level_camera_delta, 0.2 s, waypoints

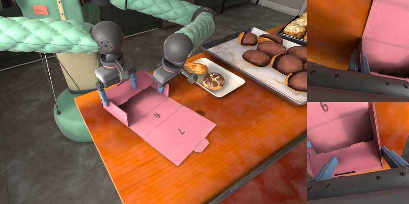R -118 458 531, 4 100 4, -73 6 -68, 109. L 27 499 603, -22 95 22, -69 1 -72, 2. Base. Camera 1270, -1 68 73, 100 1 0

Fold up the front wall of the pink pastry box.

R491507505495518505501 L500509500500501500498 B500500500
